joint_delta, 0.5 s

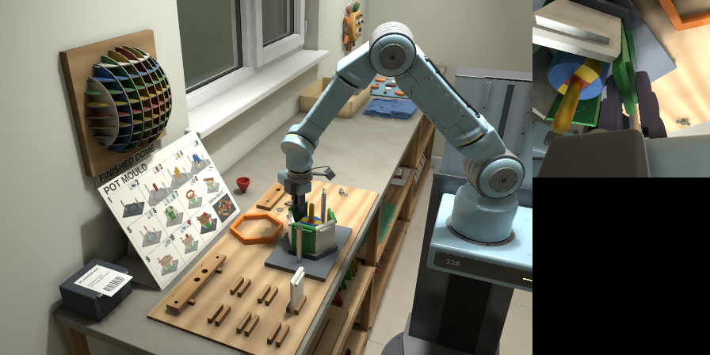R joints 65 38 -13 111 4 39 -67, 187 -461 121, 0 1 -100, -51 -86 0, 14. Torso joints 535. Base. Camera 1232 -65 784, -80 -38 -45, -42 91 -2

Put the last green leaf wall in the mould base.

R503510505502508485501486 B500500500
